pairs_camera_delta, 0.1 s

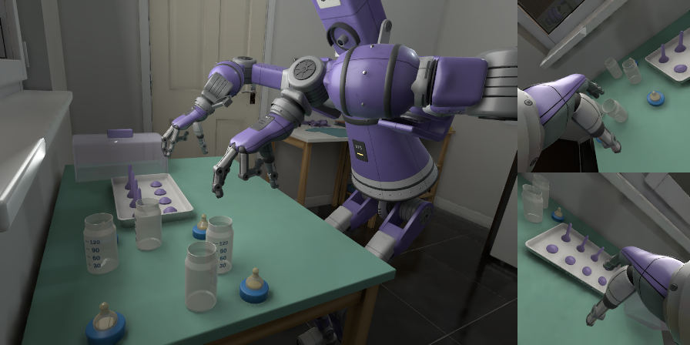R -221 -64 938, -7 95 30, -88 8 -47, 96, tips 15 -12 123, 23 104 125, 7 107 125, -10 41 66. L -21 25 577, -8 95 30, 88 -8 47, 96, tips 15 12 123, 24 -106 124, 7 -106 126, -10 -40 66. Base. Camera 1142, 7 -95 -30

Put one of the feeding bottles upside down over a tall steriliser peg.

R: position x=+2 y=-1 z=+0 rotation rx=-0.1 ry=+0.0 rz=+0.1 thumb thumb_x=+0 thumb_y=+0 thumb_z=+1 index index_x=+0 index_y=+2 index_z=+0 middle middle_x=+0 middle_y=+0 middle_z=+0 ring ring_x=+0 ring_y=+0 ring_z=+0 | L: position x=+2 y=-1 z=+0 rotation rx=+0.0 ry=+0.0 rz=+0.1 thumb thumb_x=+0 thumb_y=+0 thumb_z=+0 index index_x=+0 index_y=+0 index_z=+0 middle middle_x=+0 middle_y=+1 middle_z=+0 ring ring_x=+0 ring_y=+0 ring_z=+0 | base forward=+23 left=+0 turn_left=+0.0
